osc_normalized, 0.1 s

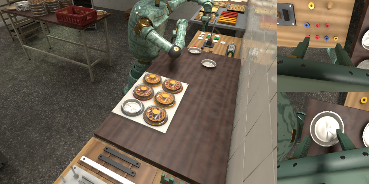R 293 46 85, -22 35 -91, 89 46 -4, 68. L 474 334 139, 9 -1 -100, -17 -99 0, 68. Base. Camera 679 -1430 790, -35 67 -66, 89 46 0

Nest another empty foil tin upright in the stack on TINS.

[0.000, 0.024, -0.059, 0.010, -0.017, 0.021, -0.24, 0.000, 0.000, 0.000, 0.000, 0.000, 0.000, -0.23, 0.000, 0.000, 0.000]
